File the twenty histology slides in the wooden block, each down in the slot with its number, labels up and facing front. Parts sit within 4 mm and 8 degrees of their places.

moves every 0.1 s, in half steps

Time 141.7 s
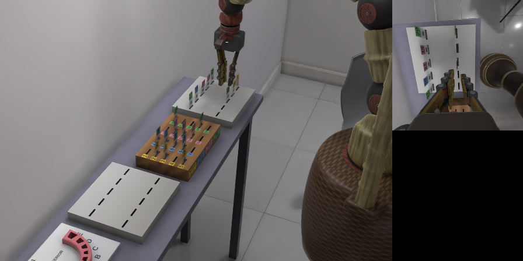C534 R536736672500600499591500459016e587602607

R517506523
R505498507
hold
hold
hold
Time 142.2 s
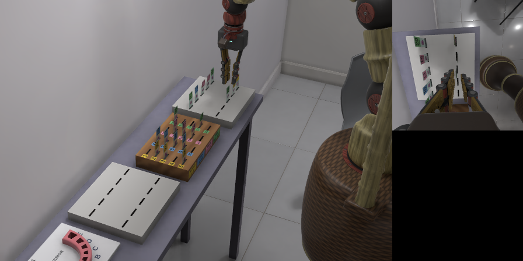C534 R539737675500600500591500459016e588603608

R500498498
hold
hold
R499498496
hold
hold
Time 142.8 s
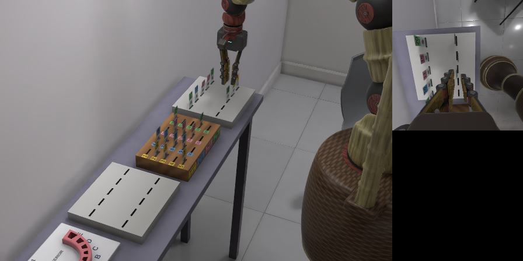C534 R538738675500600500591500459016e588604608

hold
R502504500
R502514500
R502522498
R502524498
R502520498
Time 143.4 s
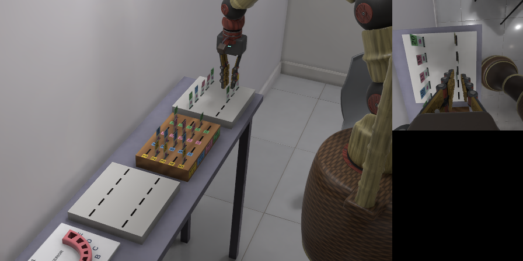C534 R538743675500600500591500459016e586606610

R502512498
R502504498
hold
R502498498
hold
R502498498500500500484
hold
